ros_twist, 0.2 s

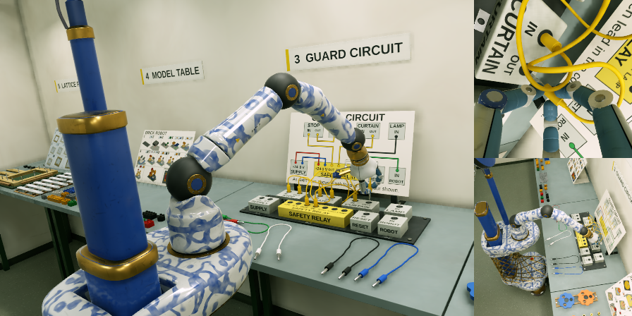R 731 -178 846, 59 5 -81, 80 8 59, 15, tips 0 -20 146, 13 3 145, -13 3 145. Base. Camera -553 -697 1322, 73 64 -24, 63 -77 -12

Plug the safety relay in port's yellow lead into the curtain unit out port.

twist: {linear: {x: 0.005, y: -0.002, z: -0.034}, angular: {x: 0.00, y: 0.00, z: 0.00}}
gripper: {position: 0.000}
thumb: {thumb_x: 0.000, thumb_y: 0.000, thumb_z: 0.000}
index: {index_x: 0.000, index_y: 0.000, index_z: 0.000}
middle: {middle_x: 0.000, middle_y: 0.000, middle_z: 0.000}
cmd_vel: {linear: {x: 0.000, y: 0.000}, angular: {z: 0.00}}
